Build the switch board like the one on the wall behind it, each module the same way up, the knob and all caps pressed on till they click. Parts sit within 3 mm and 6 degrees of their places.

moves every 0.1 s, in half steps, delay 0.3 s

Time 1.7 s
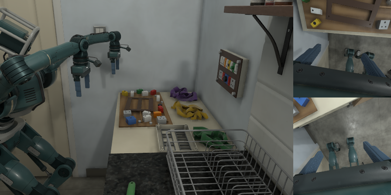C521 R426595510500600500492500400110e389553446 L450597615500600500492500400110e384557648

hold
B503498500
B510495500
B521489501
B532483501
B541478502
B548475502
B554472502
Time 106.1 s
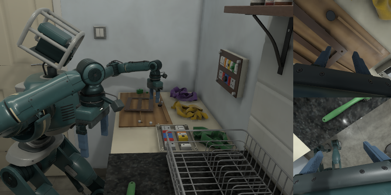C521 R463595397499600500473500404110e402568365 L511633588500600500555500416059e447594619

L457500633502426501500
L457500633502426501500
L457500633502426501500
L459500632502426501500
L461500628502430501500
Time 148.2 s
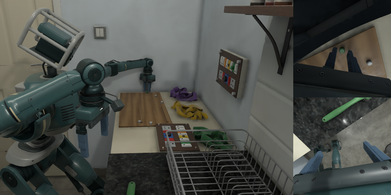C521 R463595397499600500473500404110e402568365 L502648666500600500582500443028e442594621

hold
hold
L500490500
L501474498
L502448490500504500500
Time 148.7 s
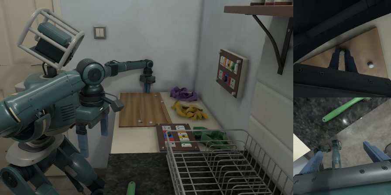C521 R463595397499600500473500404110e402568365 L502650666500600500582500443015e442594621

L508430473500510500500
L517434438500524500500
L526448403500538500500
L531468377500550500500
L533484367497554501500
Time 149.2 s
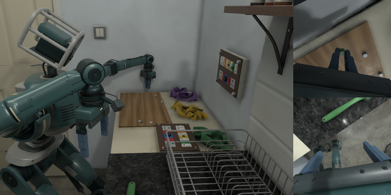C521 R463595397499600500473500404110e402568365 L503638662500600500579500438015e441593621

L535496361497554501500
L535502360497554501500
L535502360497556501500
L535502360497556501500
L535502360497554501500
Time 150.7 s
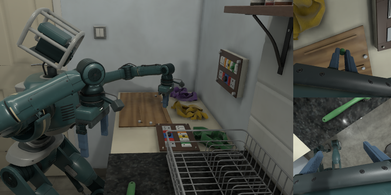C521 R463595397499600500473500404110e402568365 L528632557499600500448500414015e470595606

L534500363498554499500
L534500363500554500500
L534500363498554499500
L533500367499552497500
L531500373499550497500
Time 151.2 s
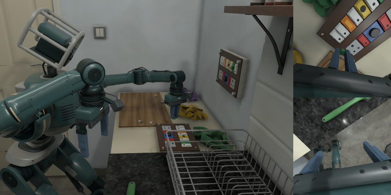C521 R464595397499600500473500404110e402568365 L537632521499600500414499450015e489595581

L527504395499542497500
L521508420498532499500
L515514454500518500500
L508516479501508498500
L501512496
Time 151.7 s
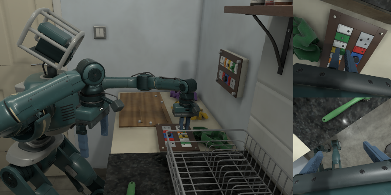C521 R463595397499600500473500404110e402568365 L544633489500600500400500491015e497593548

hold
hold
L500500500
hold
hold
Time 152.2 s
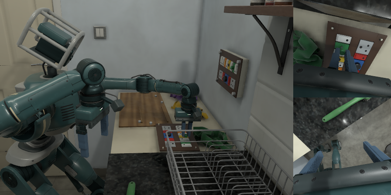C521 R463595397499600500473500404110e402568365 L545635484500600500400500497015e497593541

L502510501e499498502
L502520501
L502528501
L503534499
L500528500
L500520500
L500514500
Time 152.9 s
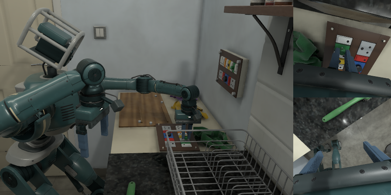C521 R463595397499600500473500404110e402568365 L545639484500600500400500497015e497594541

hold
hold
L500508500499500502510
L500508500499500502506
hold
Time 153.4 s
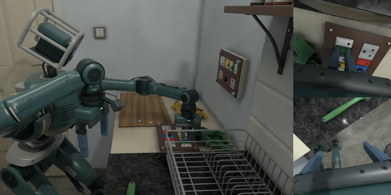C521 R463595397499600500473500404110e402568365 L546642484500600500400500497015e497596542

hold
L500490500
L501478498
L501474498
hold
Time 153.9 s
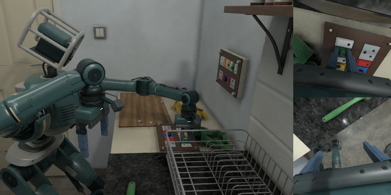C521 R463595397499600500473500404110e402568365 L545644484500600500400500497021e497597541

L500496500
hold
L500500500500500500486
L500500500
hold
hold
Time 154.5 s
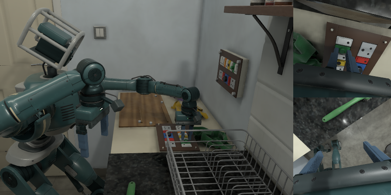C521 R464595397499600500473500404110e402568365 L546640484500600500400500497021e497595541

L500504500
L500514500
L500520500
L499522502
L499530502
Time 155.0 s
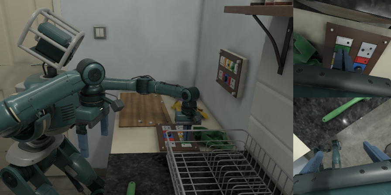C521 R463595397499600500473500404110e402568365 L546640484500600500400500497004e497595541

L499536502502500501500
L499538502
hold
hold
L500524500
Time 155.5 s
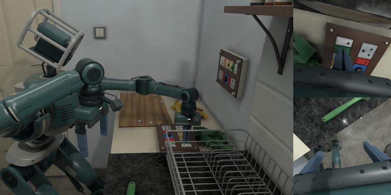C521 R463595397500600500473500404110e402568365 L546641484501600499400501497004e497596541

L499510502
L499488508
L497466518499500502525
L491458548e502478552
L485472580
L481488613500498500500
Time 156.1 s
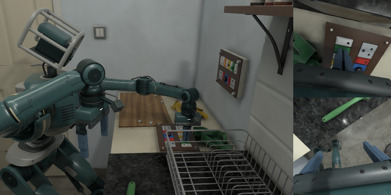C521 R464595397499600500473500404110e402568365 L545640485500600500400500497004e497596541

L478498626
L476500632
L474500633e461502616
L476500634501498503500
L476500632
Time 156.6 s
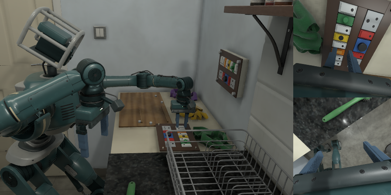C521 R464595397499600500473500404110e402567365 L542634507500600500400500496029e495595565

L476500632
L476500632500498500500
L476500634
L476500634
L476500632
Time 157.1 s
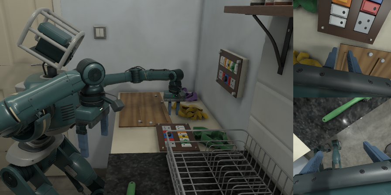C521 R464595397499600500473500404110e402568365 L536634542500600500400500495029e482596593

L476500632
L476500632502498501500
L476500634
L476500634500498500500
L476500632
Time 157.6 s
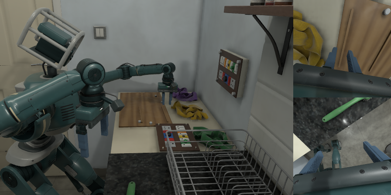C521 R463595397499600500473500404110e402568365 L530634577500600500400500494029e464596610

L476500632
L476500632502498501500
L476500632
L477500626
L478506609
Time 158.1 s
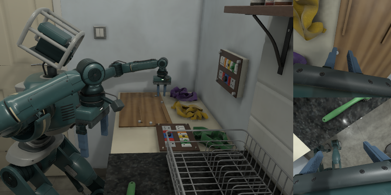C521 R463595397499600500473500404110e402568365 L524634612500600499400500493029e450594618

L485514586
L490524560
L494530538
L497528520502498501500
L500522506
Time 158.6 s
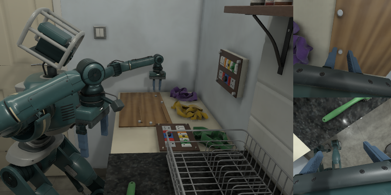C521 R463595397499600500473500404110e402568365 L518636643500600499400500492029e448594619

L502512501
hold
hold
hold
hold
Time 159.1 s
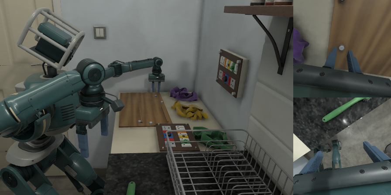C521 R464595397499600500473500404110e402568365 L517642648499600500400499491029e449595619

L500508500
L499518502
L501530503
L501536503
L502530501
L500518500500500500472
L500510500
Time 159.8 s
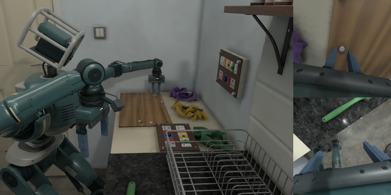C521 R463595397499600500473500404110e402568365 L518645648500600500400500491029e449595619

hold
hold
hold
L500490500
L501476498
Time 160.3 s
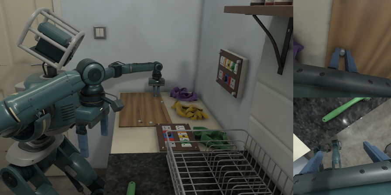C521 R463595397499600500473500404110e402568365 L518650648500600500400500491015e449596618

L502452490
L500434477
L500434442
L503446407500502500500
L504466382
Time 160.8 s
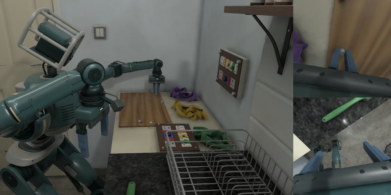C521 R464595397499600500473500404110e402568365 L518643647500600500400500491015e449595619

L501484370
L502496364
L502500362
L503502360497502501500
L503502360
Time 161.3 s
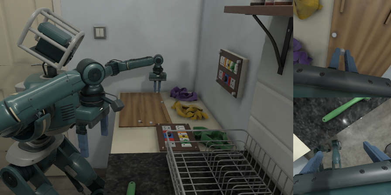C521 R463595397499600500473500404110e402568365 L518633620500600501400500492015e444593620

L503502360
L502502362498502499500
Re500500500 L502502362e561506469
L502502362
L504500363
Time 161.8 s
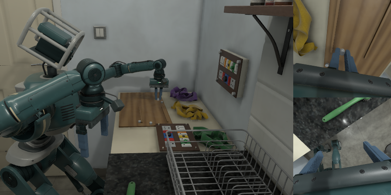C521 R463595397499600500473500404110e402568365 L518632584500600501400500493015e451595617

L504502365
L502500364
L502500364500502500500
L502500364e571502418
L501502366498502499500e565484413
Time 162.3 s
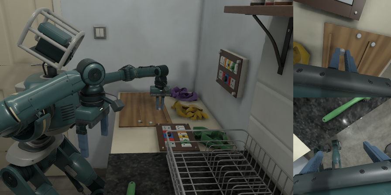C521 R464595397499600500473500404110e402568365 L518633548500600500400500494015e470598606

L503500367e558480407
L504500365e554486394
L502500364e546496387
L501500366500502500500e538494382
L501500370e527492382
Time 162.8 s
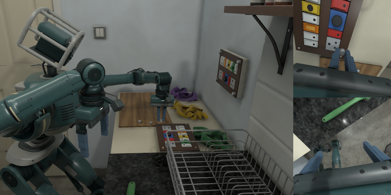C521 R463595397499600500473500404110e402567365 L518633513500600500400500495015e488597583

L503502377498502499500e517492387
L502504398
L501508423
L501514458
L500516483
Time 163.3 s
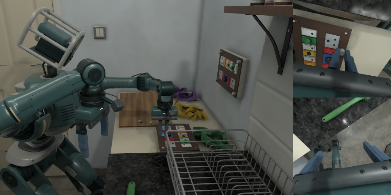C521 R464595397499600500473500404110e402568365 L519633479500600501400500496015e497595552

L501512496
hold
hold
hold
hold
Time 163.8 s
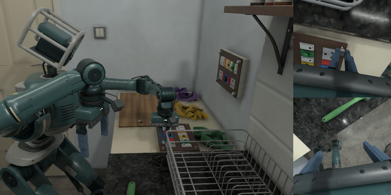C521 R464595397499600500473500404110e402568365 L519636471500600500400500496015e497595542

L499508502
L499520502
L501530503
L501534503
L499530502
L498520499
L500510500
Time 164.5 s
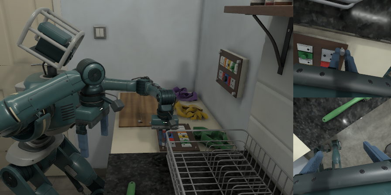C521 R463595397499600500473500404110e402568365 L519639471500600500400500496015e497597542

hold
hold
L500508500502500501510
L500508500502500501506
L501502498500500500500
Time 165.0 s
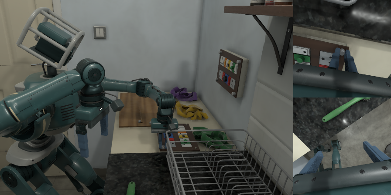C521 R463595397499600500473500404110e402568365 L519643471500600500400500496015e497600543

hold
L500492500
L499480502
L499476502
L500484500
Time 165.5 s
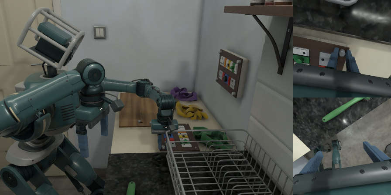C521 R463595397499600500473500404110e402568365 L519644471500600500400500496021e497600543

hold
hold
L500500500500500500486
hold
hold
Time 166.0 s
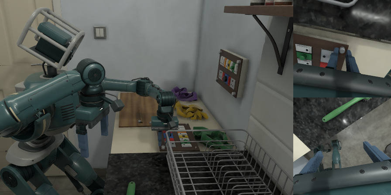C521 R464595397499600500473500404110e402568365 L519640471500600500400500496021e497598542

hold
hold
L500508500
L500516500
L500522500
L500526500
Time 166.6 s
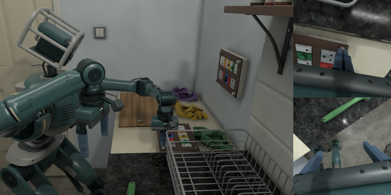C521 R463595397499600500473500404110e402568365 L519640471500600500400500496003e497598542

L500532500
L499536502
L500536500
hold
hold
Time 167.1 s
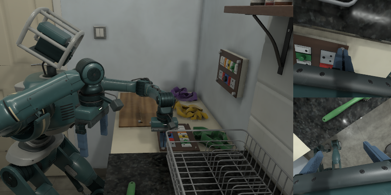C521 R463595397499600500473500404110e402568365 L519641471501600500400501496003e497599543

L500524500
L499510502
L500488506e501484509
L500466517499500502525e503474516
Re503502499 L502456546e501480543
L505468579
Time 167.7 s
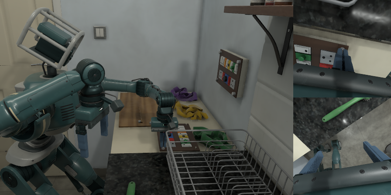C521 R463595397499600500473500404110e402568365 L519641471500600500400500496003e497599543

L507488607500498500500
L507498624
L506500632
L506500632
L506500632502498501500e456498607
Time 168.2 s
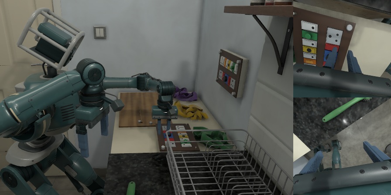C521 R464595397499600500473500404110e402568365 L520634490500600500400500496028e497596557

L506500632e450492599
L506500632
L505500630
L507500631500498500500
L506500632
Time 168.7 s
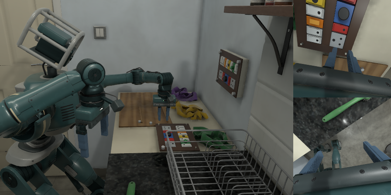C521 R463595397499600500473500404110e402568365 L522634525500600500400500495028e486597586

L506500632
L506500632502498501500
L506500632
L506500632
L507500631500498500500
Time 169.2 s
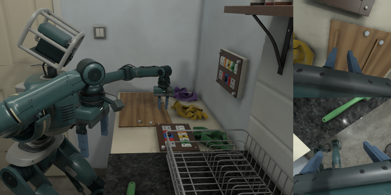C521 R463595397499600500473500404110e402569365 L523634559500600500400500494028e469597606

L507500631
L505500630
L505502624
L503508606
L503514584502498501500e492494504
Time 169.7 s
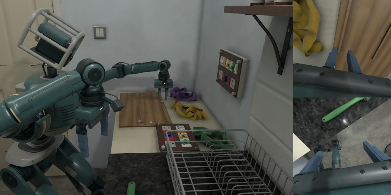C521 R464595397499600500473500404110e402569365 L525634594500600499400500492028e456596615

L504524559
L503530537
L502530518
L500520504
L500512500
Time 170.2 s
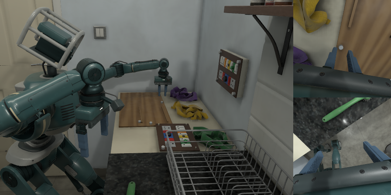C521 R463595397499600500473500404110e402568365 L527638617499600500400499491028e452595617

hold
hold
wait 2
L501508498
L500518500
L500530500
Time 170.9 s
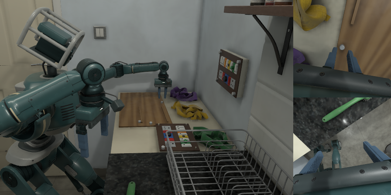C521 R463595397499600500473500404110e402568365 L527642619500600500400500491028e452595617

L499534502
L500530500
L500518500500500500472
L500510500
hold
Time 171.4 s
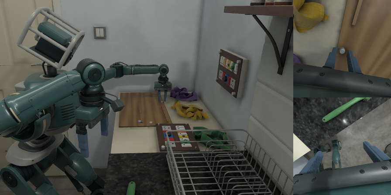C521 R464595397499600500473500404110e402568365 L527648619500600500400500491028e452596617

hold
hold
L500490500
L501474498
L504450491
L507432475
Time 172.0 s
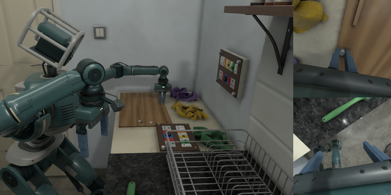C521 R463595397499600500473500404110e402568365 L527650618500600500400499491015e452596617

L518434441500502500500
L530446409
Re500502500 L537468384500502500500e551496472
L539484372500502500500
L539494367500502500500
